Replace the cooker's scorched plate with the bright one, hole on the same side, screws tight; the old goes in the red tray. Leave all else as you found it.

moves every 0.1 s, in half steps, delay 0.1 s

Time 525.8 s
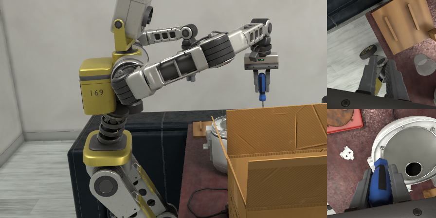C519 R574623638503600499405503532024e531571579 L518643754499600500572500431015e453599783

R501512503502612501500
R501512503502612501500e496484511
R501512503501612503500
R503512503501612503500
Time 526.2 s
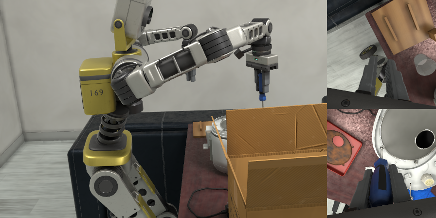C519 R574623639502600498458503591024e531568581 L518643754499600500572500431015e453599783

R504512501501612503500
R502512501500610500500
R502512501500610500500
R504512501500612500500
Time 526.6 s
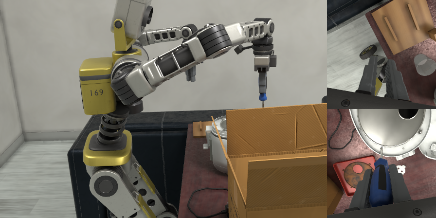C519 R575623639500600498536502593024e530565584 L518643754499600500572500431015e453599783

R504512499501612503500e495484511
R503512499502612501500
R503512499500612500500
R503512499500608500500
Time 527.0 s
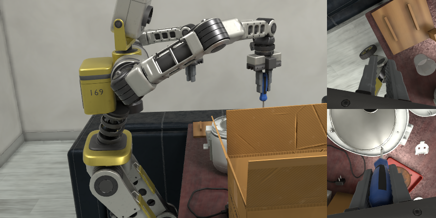C519 R575623639498600499593502538024e528562586 L518643754499600500572500431015e453599783

R503512497499598502500
R501512496500580500500
R501512498500548500500
hold
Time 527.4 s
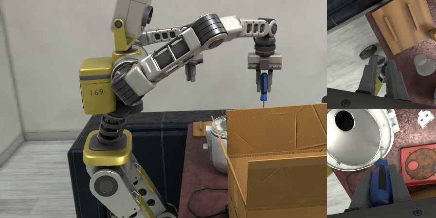C519 R576623638498600501596502473024e527559587 L518643754499600500572500431015e453599783

hold
hold
R501504498500492500500
R501498498500476500500
